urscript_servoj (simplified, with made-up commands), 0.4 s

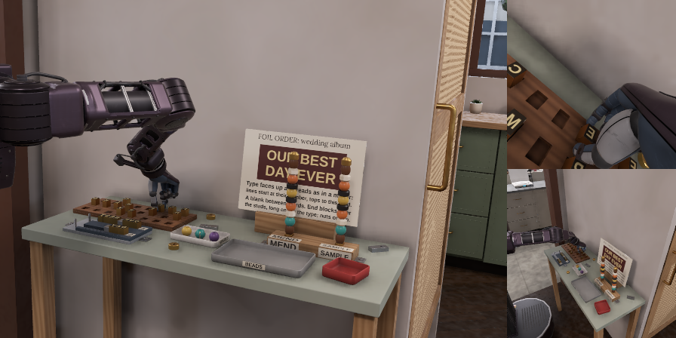R joints 93 13 -123 78 -123 44 -99, 604 6 25, 0 0 -100, 99 15 0, 14, tips 13 21 104, 13 58 105, 5 36 62, -8 34 56, -18 33 50. Torso joints 643. Base. Camera -541 -975 462, 83 51 -21, 53 -85 5
servoj([1.6183, 0.2242, -2.1407, 1.3646, -2.1538, 0.7706, -1.7242])
rq_move(211)
set_thumb([0.013, 0.021, 0.104])
set_index([0.013, 0.058, 0.105])
set_middle([0.005, 0.036, 0.062])
set_ring([-0.008, 0.034, 0.056])
set_little([-0.018, 0.033, 0.050])
set_torso([0.643])
set_base([0.000, 0.000, 0.0000])

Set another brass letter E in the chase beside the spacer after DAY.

servoj([1.6181, 0.2242, -2.1408, 1.3657, -2.1565, 0.7708, -1.7223])
rq_move(233)
set_thumb([0.013, 0.026, 0.104])
set_index([0.013, 0.054, 0.105])
set_little([-0.018, 0.033, 0.049])
set_base([0.000, 0.000, 0.0003])
